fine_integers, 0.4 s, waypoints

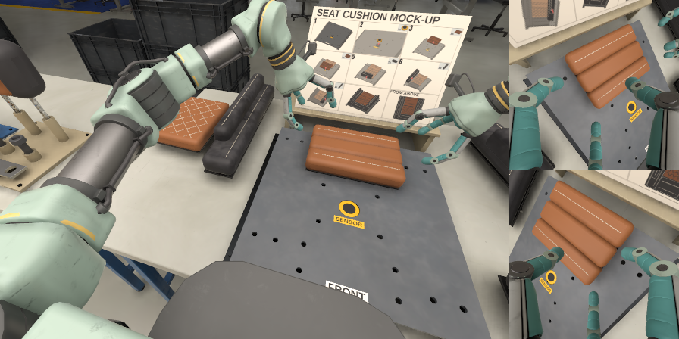R 662 -241 157, 15 49 -86, 10 -87 -48, 96, tips 0 -58 146, 48 26 147, -49 27 147. L 660 40 194, 20 -48 -85, -3 -87 49, 100, tips 0 60 147, 51 -29 147, -50 -24 147. Base. Head 17 46. Camera 105 21 523, 66 21 -72, 29 -96 0
66158,-24103,15677,-26187,-732,-2319,9592,0,-5800,14632,4803,2560,14685,-4856,2678,14696,66001,3959,19419,26163,333,2719,9989,0,5965,14654,5113,-2887,14706,-4976,-2450,14715,0,0,0,2976,7997

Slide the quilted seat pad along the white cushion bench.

61530,-21493,20519,-26310,-630,-1908,9904,0,-5760,14666,5021,2890,14673,-4979,2814,14678,63864,14830,20462,24483,4896,4670,10277,0,5966,14651,5100,-2873,14685,-5167,-2934,14619,3,-5,-1,2967,7997
